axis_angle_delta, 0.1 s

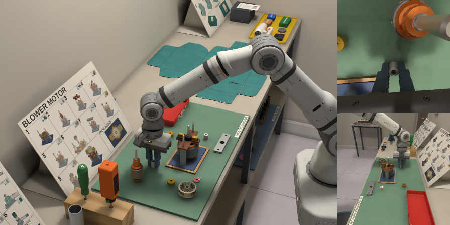R 655 111 34, 0 -1 -100, 97 -26 0, 14. Camera 421 1345 1067, 12 -82 -55, -99 -14 0

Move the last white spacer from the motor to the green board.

position: -0.1 0.0 -1.1; rotation: 0.42 -0.91 0.02 0.3; gripper: 0.0
